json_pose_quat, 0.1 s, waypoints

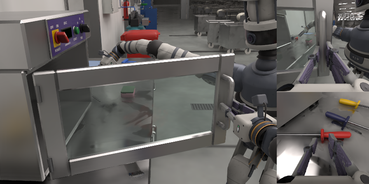R 338 -769 68, 77 -12 -63, -17 -98 -3, 31. L 377 41 168, -51 -86 -1, -86 51 0, 15. Camera 997 373 465, -61 -71 -35, -76 65 -2
{"right": {"position": [0.338, -0.769, 0.068], "rotation": [0.024, 0.898, -0.084, 0.431], "gripper": 0.031}, "left": {"position": [0.377, 0.041, 0.168], "rotation": [0.610, 0.354, -0.617, 0.349], "gripper": 0.015}}

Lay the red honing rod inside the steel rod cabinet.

{"right": {"position": [0.373, -0.774, 0.039], "rotation": [0.026, 0.899, -0.080, 0.430]}, "left": {"rotation": [0.608, 0.357, -0.617, 0.349], "gripper": 0.000}}
